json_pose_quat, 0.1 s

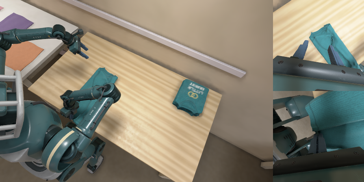R 193 28 820, -37 1 -93, 93 -4 -37, 2. L 562 111 1055, 30 -36 -88, -76 -65 0, 60. Base. Camera 110 -490 1844, 42 20 -89, 49 -87 3
{"right": {"position": [0.193, 0.028, 0.820], "rotation": [0.133, -0.711, -0.678, 0.131], "gripper": 0.002}, "left": {"position": [0.562, 0.111, 1.055], "rotation": [0.104, 0.880, -0.408, 0.220], "gripper": 0.060}, "base": [0.000, 0.000, 0.000]}

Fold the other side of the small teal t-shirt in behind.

{"right": {"rotation": [0.134, -0.711, -0.678, 0.132], "gripper": 0.014}}
